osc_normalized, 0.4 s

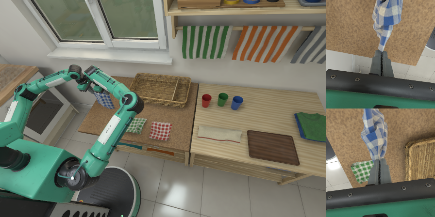R 625 -64 267, 10 1 -99, 99 -1 10, 2. L 622 61 265, 10 0 -100, -100 1 -10, 2. Base. Camera 31 -718 1038, 55 23 -80, 24 -97 -11

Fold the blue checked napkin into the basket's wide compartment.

[0.001, 0.000, 0.007, 0.000, 0.000, 0.000, 0.95, 0.001, -0.001, 0.013, 0.000, -0.009, -0.001, 0.95, 0.000, 0.000, 0.000]
